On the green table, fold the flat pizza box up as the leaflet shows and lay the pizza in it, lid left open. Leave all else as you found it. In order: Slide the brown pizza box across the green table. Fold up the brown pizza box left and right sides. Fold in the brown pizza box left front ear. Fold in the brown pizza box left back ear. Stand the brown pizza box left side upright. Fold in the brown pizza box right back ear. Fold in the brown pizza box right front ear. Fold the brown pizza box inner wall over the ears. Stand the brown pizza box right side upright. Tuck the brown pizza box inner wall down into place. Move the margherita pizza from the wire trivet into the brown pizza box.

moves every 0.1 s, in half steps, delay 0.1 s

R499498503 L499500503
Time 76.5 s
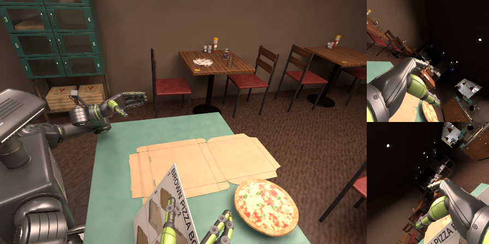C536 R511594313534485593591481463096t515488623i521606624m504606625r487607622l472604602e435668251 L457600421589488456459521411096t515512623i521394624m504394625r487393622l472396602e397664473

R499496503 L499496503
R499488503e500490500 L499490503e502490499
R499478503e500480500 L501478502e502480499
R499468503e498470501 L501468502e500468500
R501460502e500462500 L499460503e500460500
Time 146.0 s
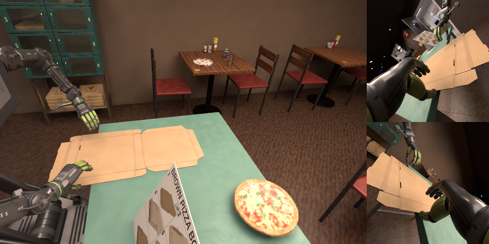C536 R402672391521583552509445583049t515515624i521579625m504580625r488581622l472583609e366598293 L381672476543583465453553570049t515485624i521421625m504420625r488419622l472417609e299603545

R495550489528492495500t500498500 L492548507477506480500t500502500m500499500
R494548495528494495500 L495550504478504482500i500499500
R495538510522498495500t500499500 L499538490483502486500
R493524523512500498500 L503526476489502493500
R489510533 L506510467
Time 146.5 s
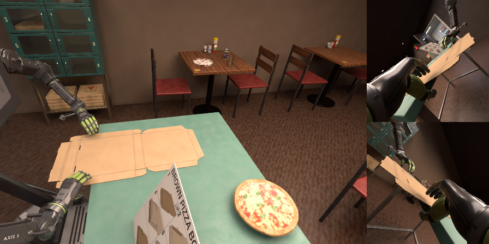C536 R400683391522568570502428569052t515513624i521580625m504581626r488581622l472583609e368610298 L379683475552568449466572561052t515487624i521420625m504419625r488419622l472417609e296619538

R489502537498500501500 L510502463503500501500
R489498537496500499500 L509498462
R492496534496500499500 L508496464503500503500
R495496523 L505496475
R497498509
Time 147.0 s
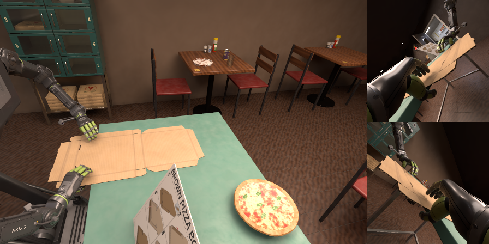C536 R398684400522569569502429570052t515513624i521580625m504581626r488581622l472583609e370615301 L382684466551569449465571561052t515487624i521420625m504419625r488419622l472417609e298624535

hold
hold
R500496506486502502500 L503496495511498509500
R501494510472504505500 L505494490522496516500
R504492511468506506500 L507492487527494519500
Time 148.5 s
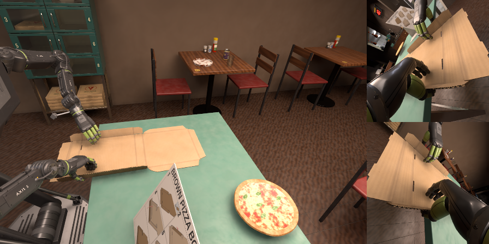C536 R399681404523597510515486598038t515522624i520575625m504575625r488575622l472577609e372616304 L385681462525597503440514579044t514481624i520423625m504422625r488424622l472422609e327604542

R502498508465512490500t501497500i500502500m500503500 L503500497536488508500t501501501i500498501
R502496508469514487500t501497501 L503500497537486503500t501501500i500498500
R504494507470514484500t501498501i500503501m500502501 L508498498535486499500t501500500i500498500m500499500
R507492510478512482500t501499501 L513496496530488495500t502499500
R515490514486510481500t502501500i500503501 L520492496522490491500t502498500i500498501m500499500e545514469
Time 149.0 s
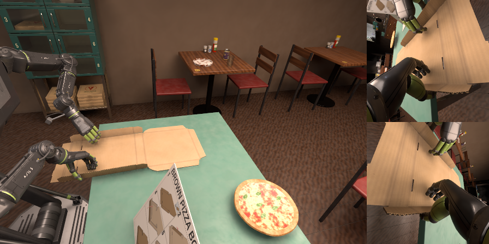C536 R400679405533592482525510596051t513512624i521577625m504579625r488575622l472577609e376624313 L386679462522592532432491573053t513489624i521422625m504421625r488424622l472422609e340607536

R524490518495504485500t502502500 L531492499512496490500t502497500
R536488520503500489500 L542490499503500489500t502495500
R543488522508498491500i500501500m500501500r500506500l500505500 L546490500499502490500t502491500i500501500m500501500
R541490525509496495500t503506500 L547490498496504493500t502488500i500503500
R542492527507496496500t503508500 L549492497494504494500t502488500m500502500
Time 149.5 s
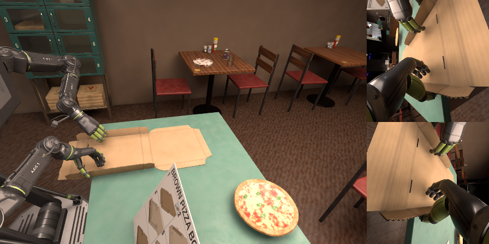C536 R409677408543588481528507596056t513508624i521580626m504580625r488578622l472580609e379627318 L396677464529588538430493571055t513490624i521421626m504421625r488424622l472422609e346608533

R542492527508496498500t504509500 L550492499494504494500t503497500i500498500m500499500r500495500l500495500
R542492527510496497500t504509500 L549492497494506494500
R542492527511494496500t504510500 L549492495494506494500i500498500e515490495
R538492528513494496500t504511500 L548494493491506492500t504495501e513492496
R536492528515492495500t504512500 L543494491489508491500t504493501
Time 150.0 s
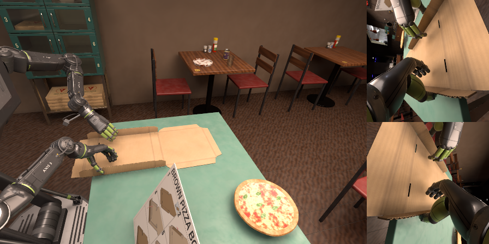C536 R421676414546588489524499597056t514509624i521580626m504580625r488581622l472582609e382625321 L409676465535588532433500574057t513492624i521420626m504420625r488420622l472417609e347605533

R519494528520490496500t504512500 L529494485483510486500t504491501
R500496527525486494500t504513500 L514496477479514481500t504488500
R486500529531484492500t505515500 L502500466477516480500t505484500
R482500531529486493500t506518499 L497500463478516482500t507480500
R490494507512494498500t508521499 L495496489489506493500t509477500
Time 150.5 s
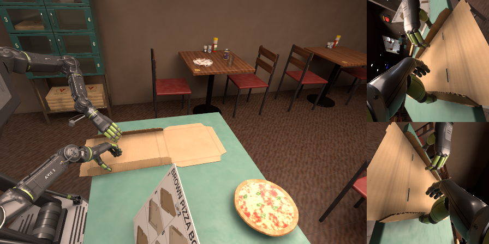C536 R425675420551586511513480597060t511504624i521580626m504580625r488581622l472582609e381626319 L415676461550586515442520579065t509499624i521420626m504420625r488420622l472417609e343608534

R502488480497502503500t509523499 L493488519501498504500t511474500
R511488461t509522498 L490488537t511476499
R509490455504500501500t507518498 L487490544498500501500t508480498
R510484457510502505500t505512498 L486484542490498501500
R511476463510508512500t502506499 L490478537485492505500t503492498
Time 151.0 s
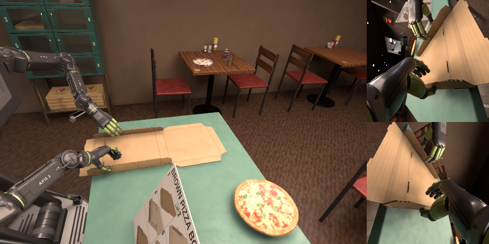C536 R427674412550586513513478597041t519523624i521580626m504580625r488581622l472582609e379621313 L413673470549586513442521579042t519477624i521420626m504420625r488420622l472417609e337606538

R514470477511514515500t500502500 L500474527482486510500t501498499
R515470489510518520500t499498500 L509470516481482514500t499502500
R515470495510520524500t498495500 L512468511479480515500t498506501e508470506
R513470496509520522500t497493500e513482500 L509470510481480514500t497507501
R506480498506512513500t497493501 L504482505488488510500t497508501
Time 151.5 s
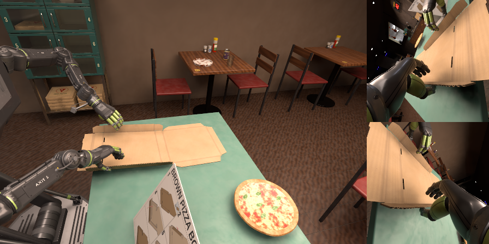C536 R430667407536592515532473591043t519522623i521580626m504580625r488581622l472582609e379615309 L414667475539592504429527565042t519477623i521420626m504420625r488420622l472417609e333599542

Rt497494501 Lt497507501
Rt498495501 L498498501t497506500
R497498499500500500500
Lt499502500
hold
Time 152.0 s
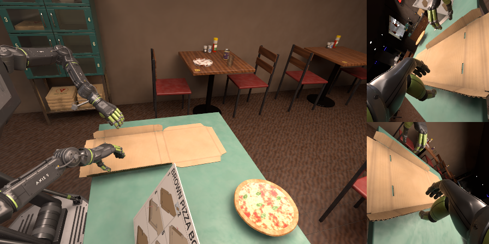C536 R431665407533593515536473589051t515514625i521580626m504580625r488581622l472582609e380614309 L414665475536593502426527562052t515486624i521420626m504420625r488420622l472417609e333597542

Le489520499
Le480534498
Le480538496
Le482536495
Le481538493
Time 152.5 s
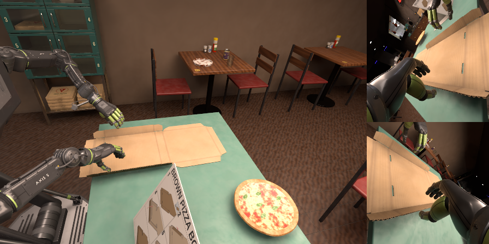C536 R431665407533593515536473589051t515514625i521580626m504580625r488581622l472582609e380613308 L414665475536593503426527562052t515487624i521420626m504420625r488420622l472417609e330603542

R500498500 Le481538491
Le480540490
Le479542488
L497498499e479542486
Le479544481
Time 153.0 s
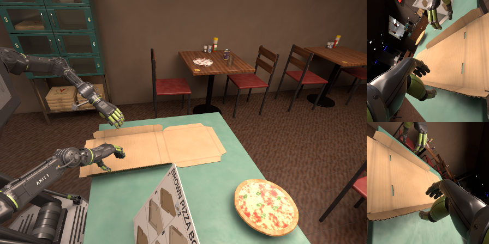C536 R431665407533593515536473589051t515514625i521580626m504580625r488581622l472582609e380614309 L414665475536593503426526562052t515487624i521420626m504420625r488420622l472417609e324613540

Le479546479
Le480548477
Le481550472
Le480552469
hold
